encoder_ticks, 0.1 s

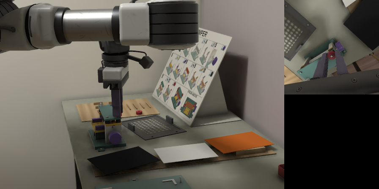R joints 26 92 -97 135 -93 84 123, 493 221 821, -1 0 -100, -25 -97 0, 19. Torso joints 597. Base. Camera 429 -958 1191, 10 96 -27, 99 -12 -3
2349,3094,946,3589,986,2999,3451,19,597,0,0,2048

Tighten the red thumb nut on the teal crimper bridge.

2352,3083,951,3590,980,3009,3808,34,596,0,0,2048
